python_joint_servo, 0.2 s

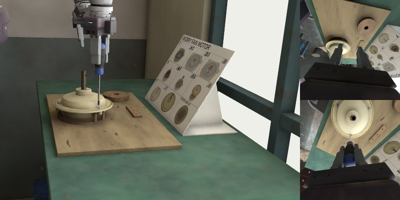R joints -20 20 34 97 0 28 64, 403 -65 1029, 0 0 -100, 70 72 0, 27. L joints 23 4 73 65 35 50 -139, 418 233 1029, 8 -44 -89, 100 0 9, 42. Torso joints 837. Base. Camera 199 -1208 1238, 29 92 -27, 96 -29 6
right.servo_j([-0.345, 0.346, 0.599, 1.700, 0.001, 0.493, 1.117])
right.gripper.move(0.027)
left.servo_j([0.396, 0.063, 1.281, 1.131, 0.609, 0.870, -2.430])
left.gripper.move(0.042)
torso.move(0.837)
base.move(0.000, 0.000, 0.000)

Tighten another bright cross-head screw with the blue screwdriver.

right.servo_j([-0.346, 0.350, 0.596, 1.695, 0.002, 0.498, 0.628])
right.gripper.move(0.000)
